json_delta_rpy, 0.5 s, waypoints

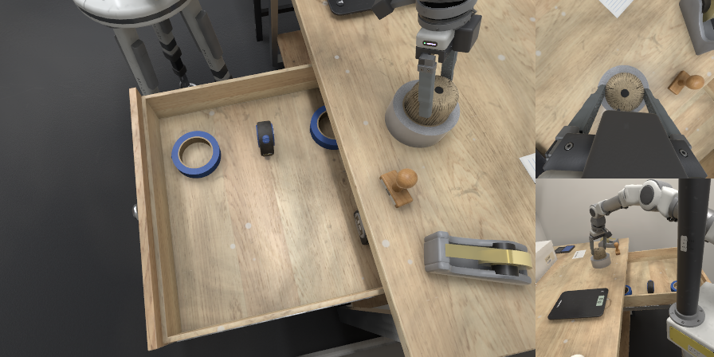R 49 765 251, 2 37 -93, 100 -4 0, 69. Camera 462 718 716, -28 -21 -94, -55 84 -3

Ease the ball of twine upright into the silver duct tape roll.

{"arm": {"position": {"x": -0.3, "y": -0.5, "z": -24.8}, "grip": 0.77}}
